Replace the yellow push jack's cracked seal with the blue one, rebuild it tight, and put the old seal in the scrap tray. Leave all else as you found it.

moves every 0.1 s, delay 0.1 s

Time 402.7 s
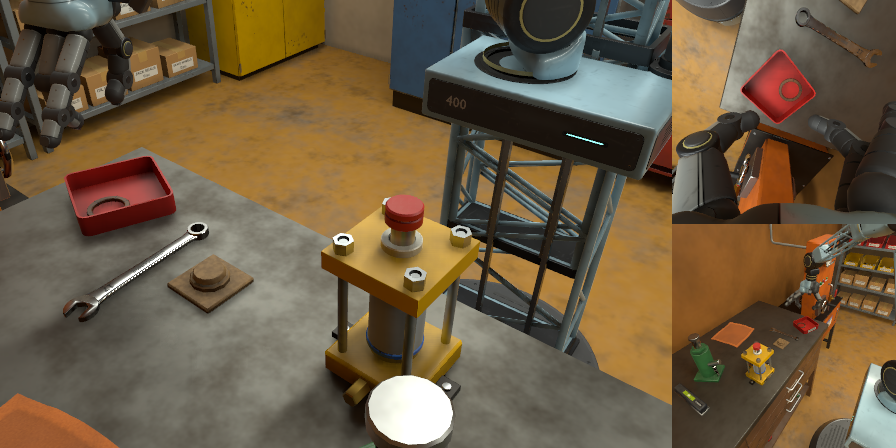C535 R422582436499600496473496404067t500454672i530624657m500544674r470625656e513455485

hold
R500499500
Rt500500499
hold
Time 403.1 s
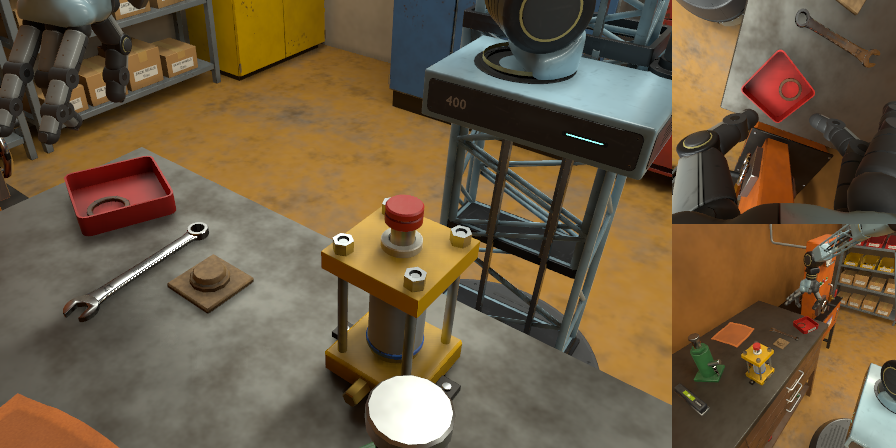C535 R422581436499600496473496404070t500453675i530624657m500546676r470625656e513455485

hold
hold
hold
hold
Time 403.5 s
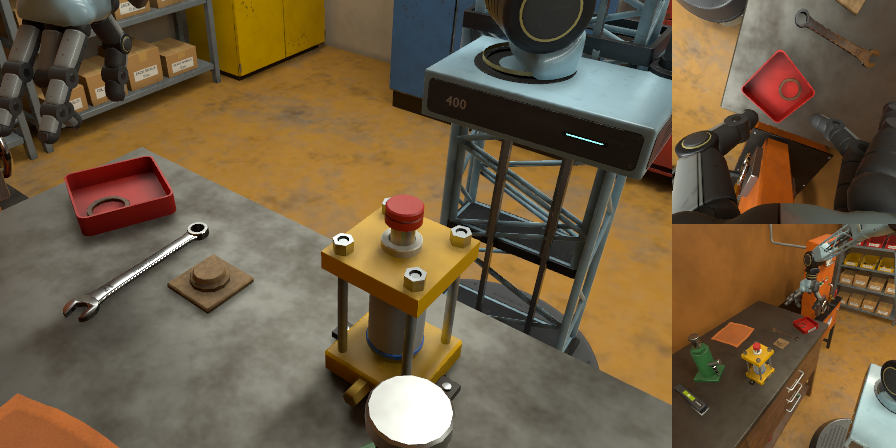C535 R422581436499600496473496404070t500453674i530624657m500546676r470625656e513455485

hold
hold
hold
hold
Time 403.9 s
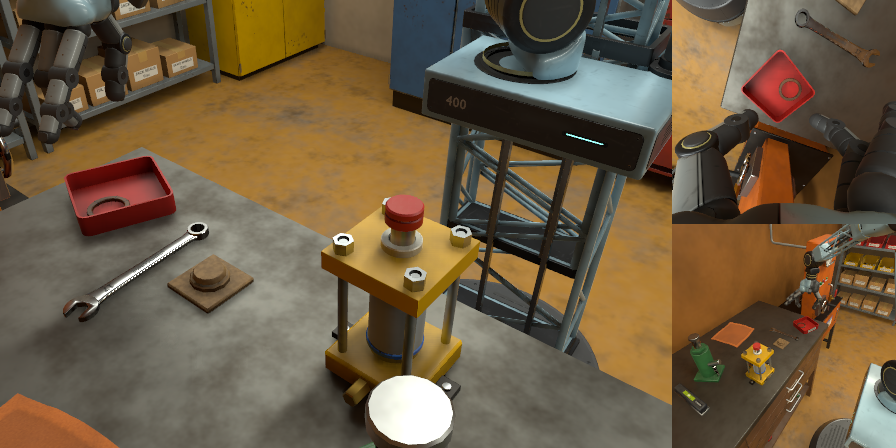C535 R422581436499600496473496404070t500453674i530624657m500546676r470625656e513455485

done
